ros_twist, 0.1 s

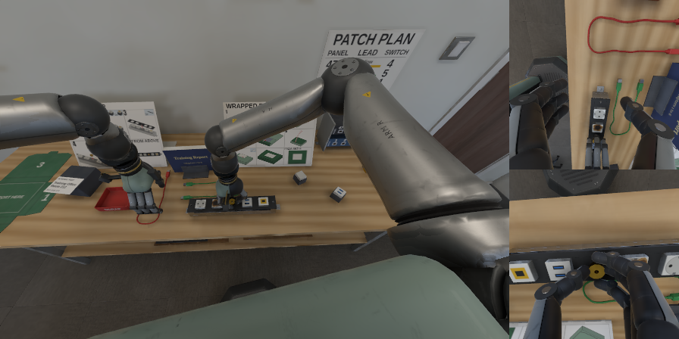R 464 -2 845, 0 0 -100, 15 99 0, 18, tips 0 -15 143, 23 6 141, 0 21 146, -23 5 141. L 479 239 940, 0 0 -100, 99 -16 0, 80, tips 0 50 145, 23 -48 147, 0 -48 147, -23 -48 147. Base. Head -12 50. Camera 130 -16 1426, 62 -13 -77, -21 -98 0

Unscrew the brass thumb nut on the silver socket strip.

right_twist: {linear: {x: 0.008, y: 0.004, z: -0.003}, angular: {x: 0.04, y: 0.00, z: 2.07}}
right_gripper: {position: 0.003}
right_thumb: {thumb_x: 0.000, thumb_y: -0.025, thumb_z: 0.023}
right_index: {index_x: 0.000, index_y: 0.011, index_z: 0.012}
right_middle: {middle_x: 0.000, middle_y: 0.000, middle_z: 0.000}
right_ring: {ring_x: 0.000, ring_y: 0.023, ring_z: 0.012}
left_twist: {linear: {x: 0.000, y: 0.000, z: 0.000}, angular: {x: 0.00, y: 0.00, z: 0.00}}
left_gripper: {position: 0.080}
left_thumb: {thumb_x: 0.000, thumb_y: 0.000, thumb_z: 0.000}
left_index: {index_x: 0.000, index_y: 0.000, index_z: 0.000}
left_middle: {middle_x: 0.000, middle_y: 0.000, middle_z: 0.000}
left_ring: {ring_x: 0.000, ring_y: 0.000, ring_z: 0.000}
cmd_vel: {linear: {x: 0.000, y: 0.000}, angular: {z: 0.00}}
head: {pan: 0.00, tilt: 0.00}
